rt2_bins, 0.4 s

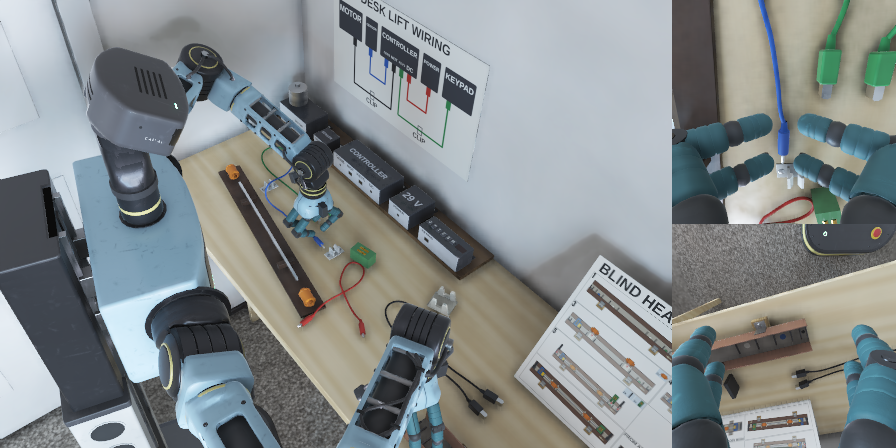R 353 -320 193, 0 0 -100, 0 100 0, 112, tips 19 -66 131, 19 66 131, -19 66 131, -19 -66 131. L 405 256 24, -1 3 -100, 98 21 0, 17, tips 19 17 108, 19 -16 108, -19 -16 108, -19 16 108. Base. Camera 64 -739 1142, 26 64 -72, 93 -37 0

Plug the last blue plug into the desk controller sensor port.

0 128 128 128 128 128 128 0 128 128 128 128 128 128 128 128 128 128 128 128 128 128 109 128 128 128 214 128 130 130 128 125 130 128 124 130 128 131 130 128 128 128
